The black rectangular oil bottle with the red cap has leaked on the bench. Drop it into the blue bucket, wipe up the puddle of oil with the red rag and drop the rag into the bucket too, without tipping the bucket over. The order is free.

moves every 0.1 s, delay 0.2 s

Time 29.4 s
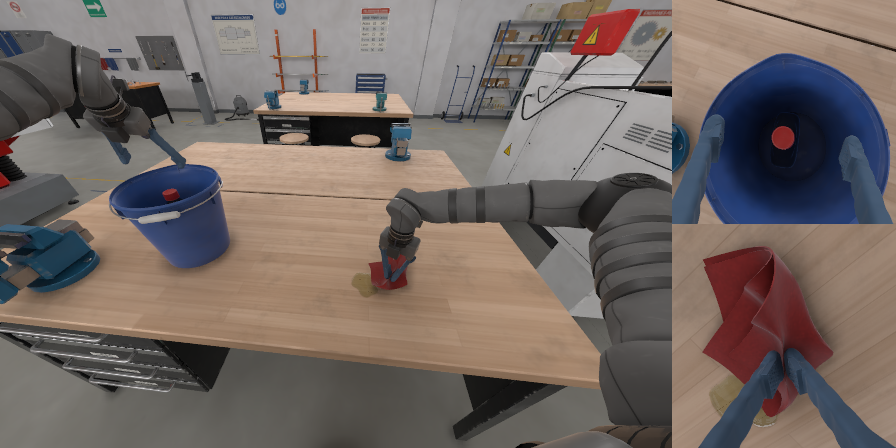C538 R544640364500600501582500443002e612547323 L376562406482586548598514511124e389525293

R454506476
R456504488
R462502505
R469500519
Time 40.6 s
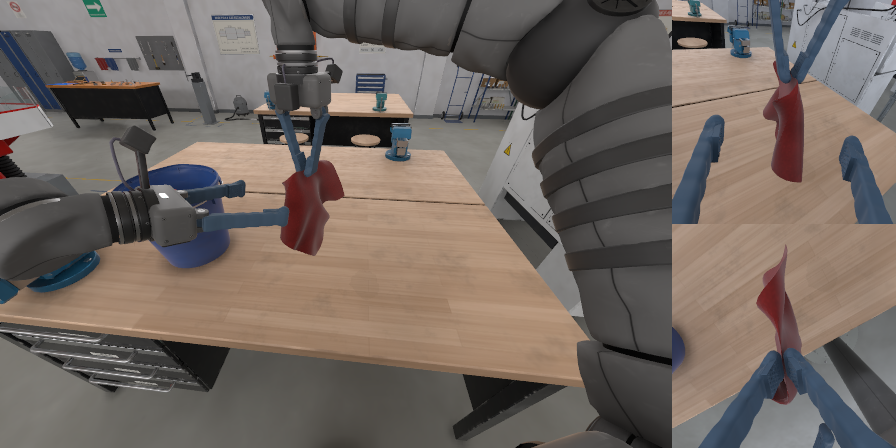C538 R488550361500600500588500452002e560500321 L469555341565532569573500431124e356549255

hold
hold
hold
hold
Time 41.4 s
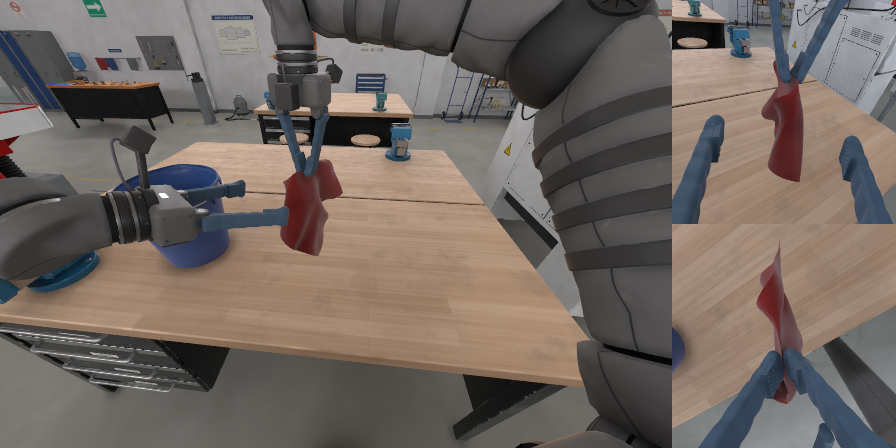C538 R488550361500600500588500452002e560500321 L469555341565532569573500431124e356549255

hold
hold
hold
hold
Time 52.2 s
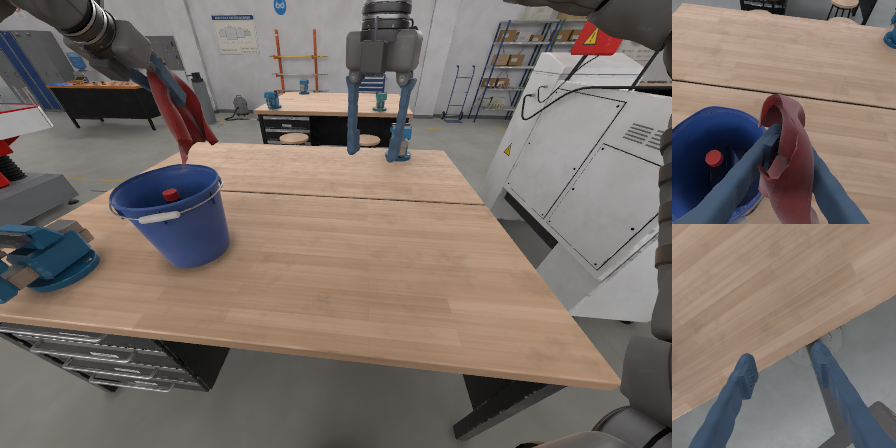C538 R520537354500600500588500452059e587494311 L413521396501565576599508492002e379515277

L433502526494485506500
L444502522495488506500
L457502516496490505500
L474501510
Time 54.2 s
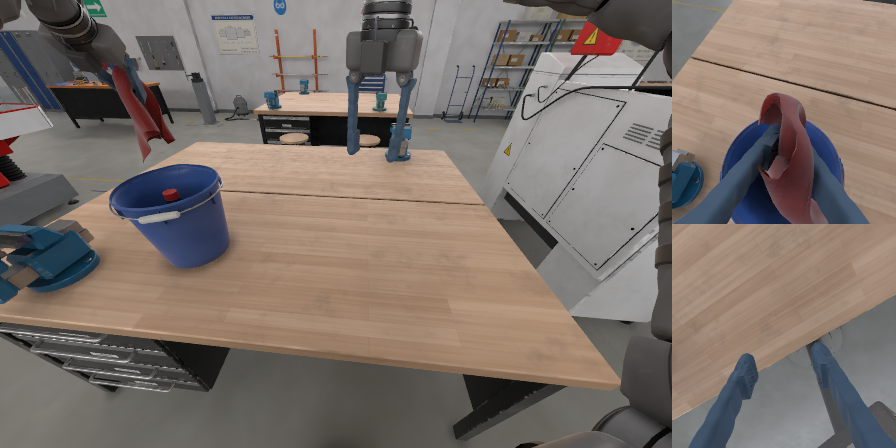C538 R520537354500600500588500452059e587494311 L383523408479572567598520510002e394512289

L506539512492517513500
L505545511492516512500
L505549509492514510500
L504558507493509505500
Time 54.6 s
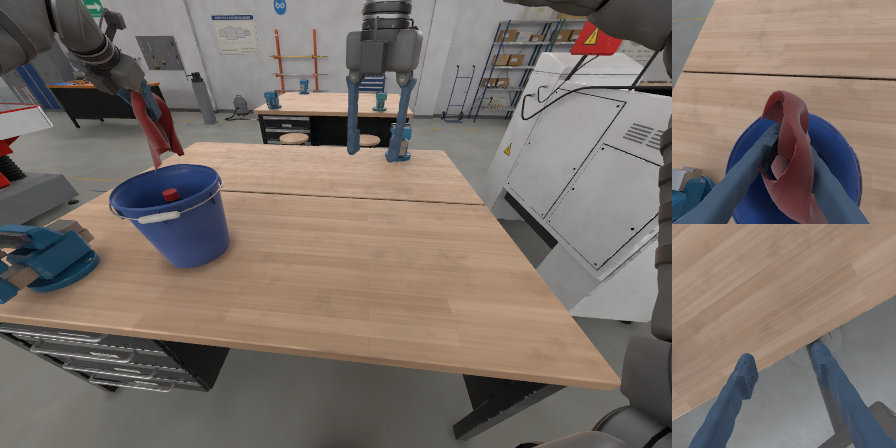C538 R520537354500600500588500452059e587494311 L385534412480574565594532492002e394516292

L502565504493505502500
L502571501493502499500
L502572499493501498500
L503570498492501497500
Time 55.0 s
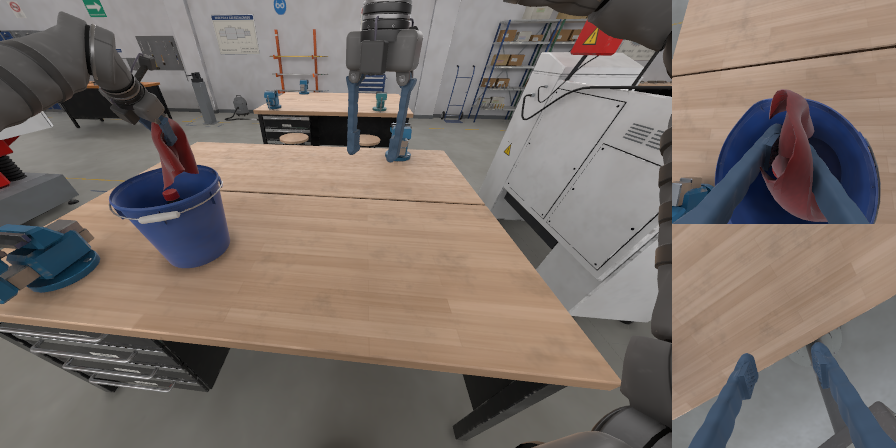C538 R517540351500600500588500453059e585496308 L382555411482578560591537480002e390525291

L504567497492501497500
L505564496491500497500
L507560496490500497500
L507552496491500497500
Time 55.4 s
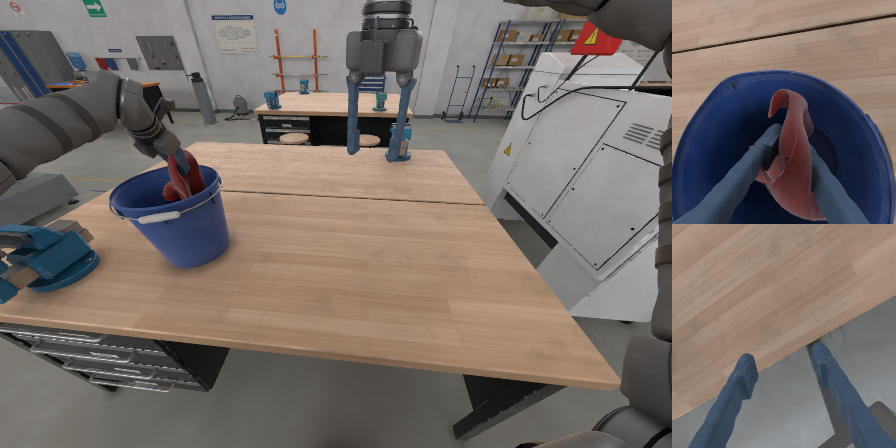C538 R518541356500600500589500454059e587498314 L384578413484583554592533477002e389536295

L506542497492500497500
L504527497
hold
hold
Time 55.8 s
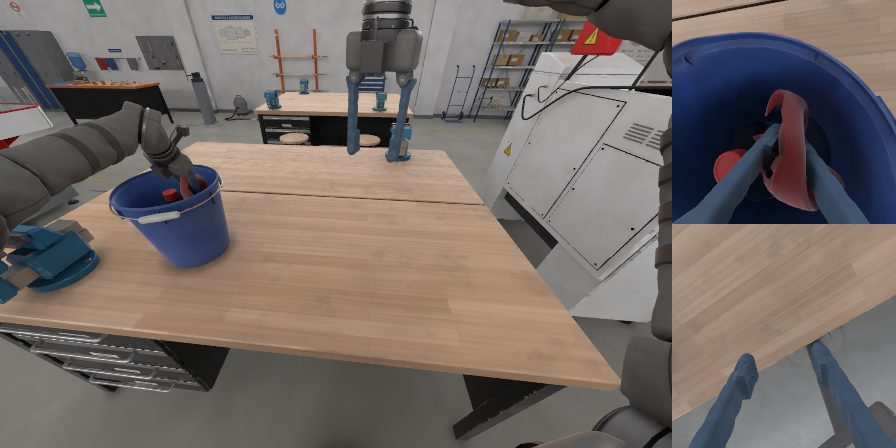C538 R517540351500600500588500453059e585496308 L385593409487588546592527474002e389541296

hold
hold
hold
hold
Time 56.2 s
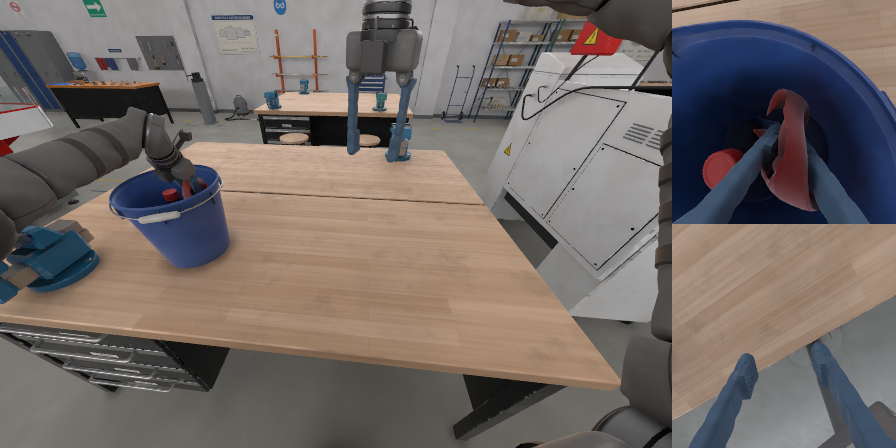C538 R520537354500600500588500452059e587494311 L389593412488589545592527473002e392540300

hold
hold
hold
hold
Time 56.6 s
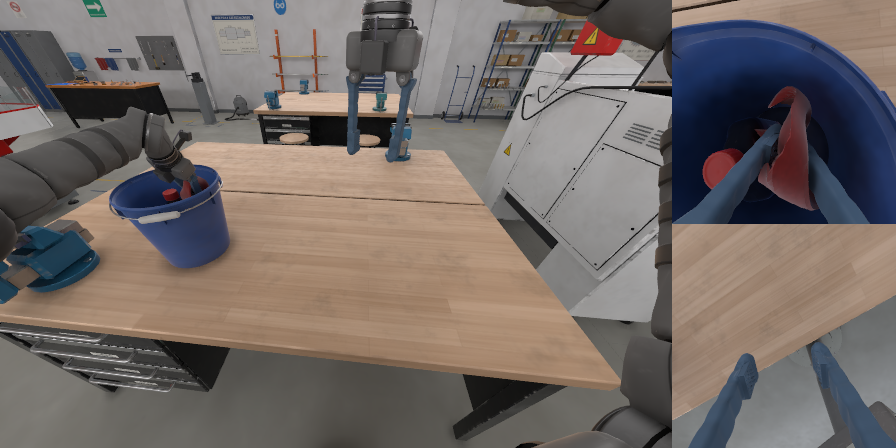C538 R520537354500600500588500452059e587494311 L389593412488589544592526473002e392540300

hold
hold
hold
hold
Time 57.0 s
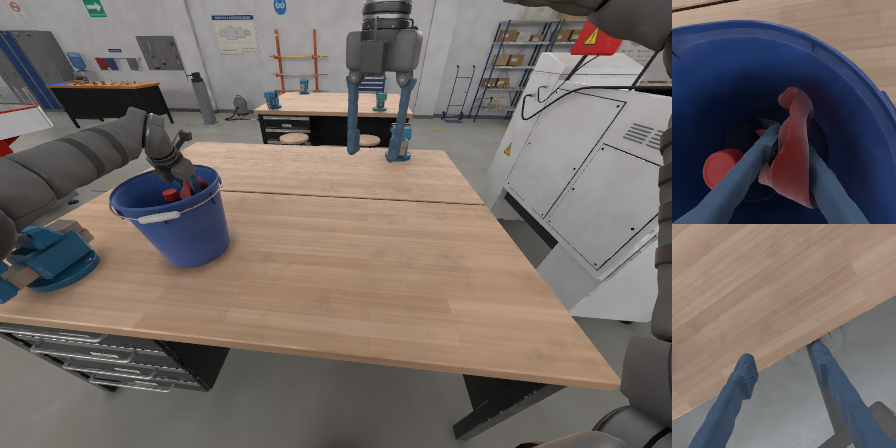C538 R520537354500600500588500452059e587494311 L389593412488589545592527473002e392540300

hold
hold
hold
hold
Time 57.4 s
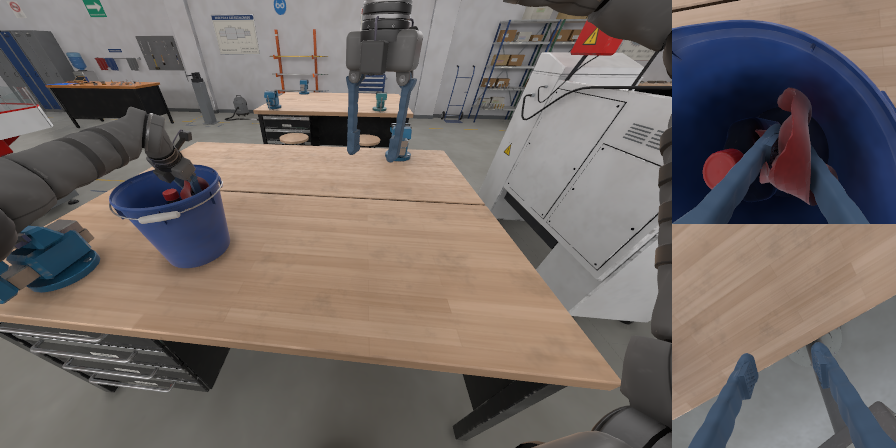C538 R520537354500600500588500452059e587494311 L389593412488589545592527473002e392540300

hold
L500500500500500500540
L500500500500500500540
L500500500500500500540
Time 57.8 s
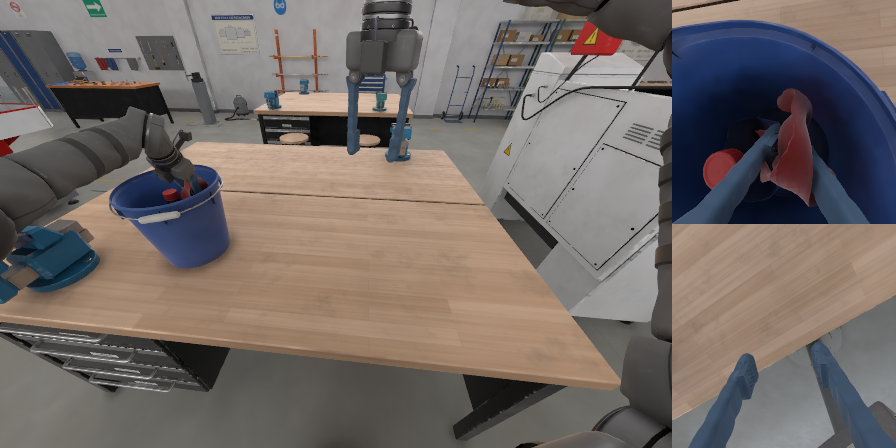C538 R520537354500600500588500452059e587494311 L389593412488589545592527473002e392540300

L500500500500500500540
L500500500500500500525
hold
hold
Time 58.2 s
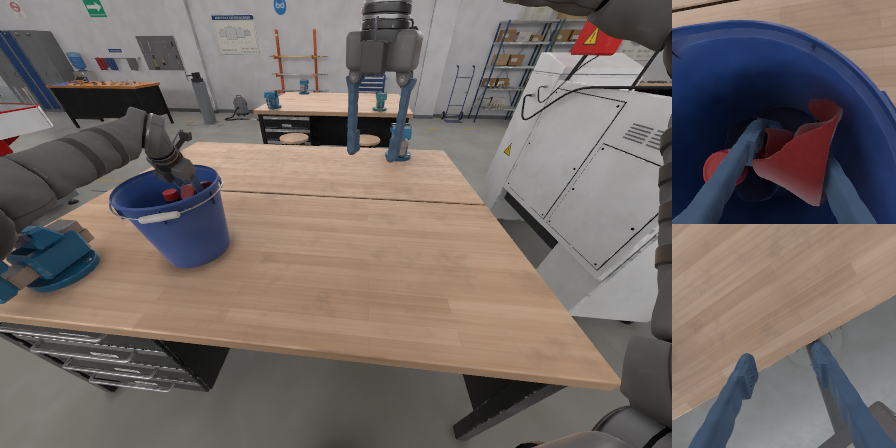C538 R520537354500600500588500452059e587494311 L389593412488589545592527473042e392540300

hold
hold
hold
L500498500
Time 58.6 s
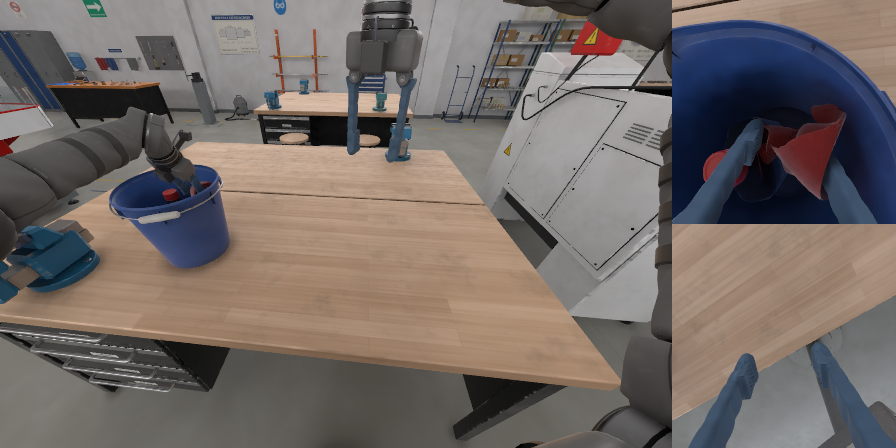C538 R520537354500600500588500452059e587494311 L389593412488589545592527473046e392540300

L500489499
L500477498501500501500
L501461496502500501500
L501448495503500501500
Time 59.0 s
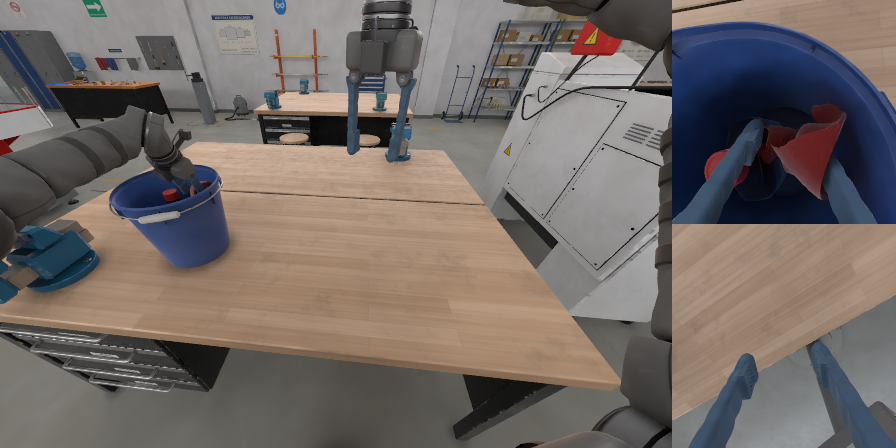C538 R517538353500600500588500452059e585494309 L386591410487589545593527473046e390540298

L501438494503500501500
L501434494503500501500
L502433493503500501500
L502437493503500501500
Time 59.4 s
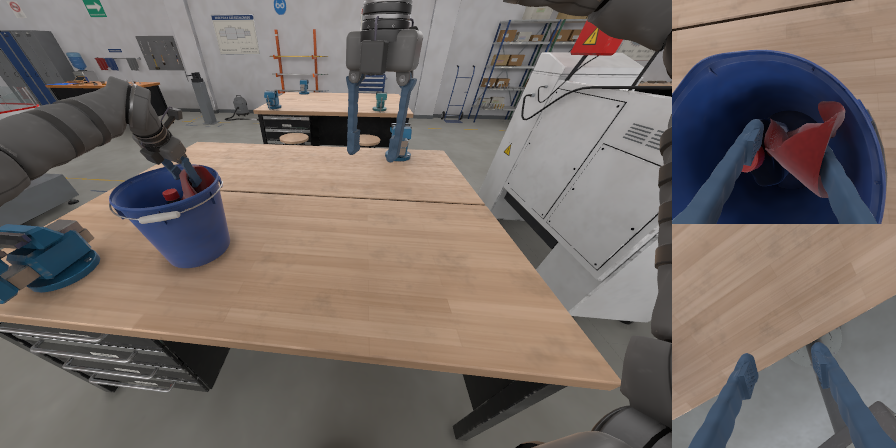C538 R518541356500600500589500454059e587498314 L386579410486587547593529475046e391537297

L502447494503500501500
L501460496
L501476498
L500488499501500500500
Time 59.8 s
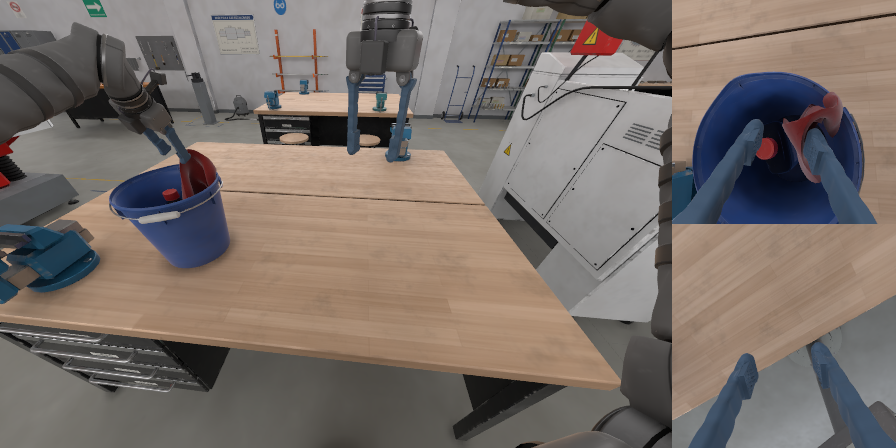C538 R520537354500600500588500452059e587494311 L390556409486585550592531475046e394523296

hold
hold
L500499500
hold
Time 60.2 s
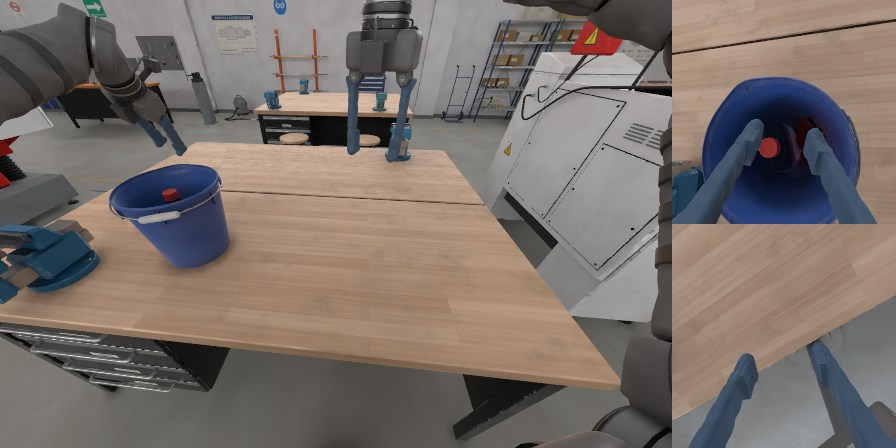C538 R516540351500600500588500453059e585496308 L386554405485585551592531475046e392523291

hold
hold
hold
hold
